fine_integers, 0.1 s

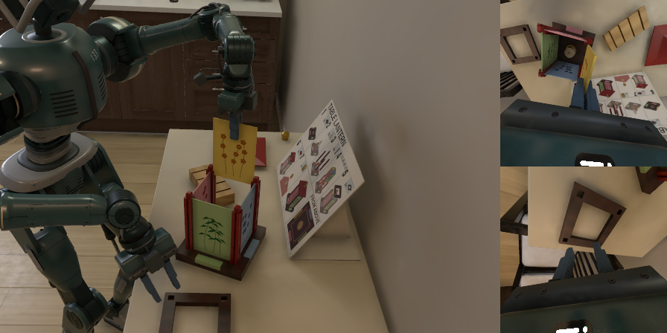R 554 -245 126, 38 6 -93, 39 89 22, 36. L 522 90 326, 0 0 -100, -14 99 0, 2. Base. Camera 981 -742 895, -37 73 -57, 88 48 5
55433,-24492,12621,6208,27024,2022,3603,52179,8964,32578,-2202,31326,0,227,0,0,0

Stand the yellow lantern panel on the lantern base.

55433,-24493,12620,6209,27024,2022,3603,52188,8970,31167,-2139,31329,0,27,-12,1,1
